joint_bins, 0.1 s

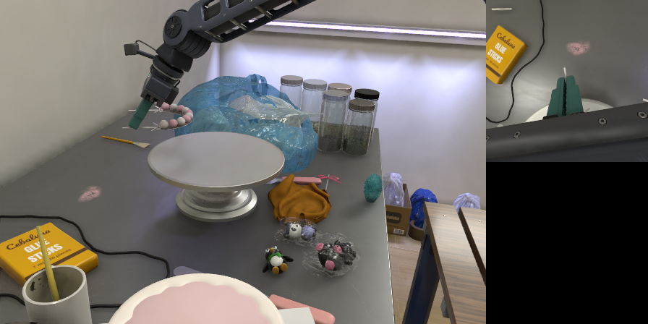R joints -91 49 -12 68 38 39 127, 183 928 196, -21 50 -84, 92 39 0, 2. Camera -615 480 510, 88 22 -42, 26 -97 3

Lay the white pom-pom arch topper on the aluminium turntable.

128 121 131 144 131 120 121 0
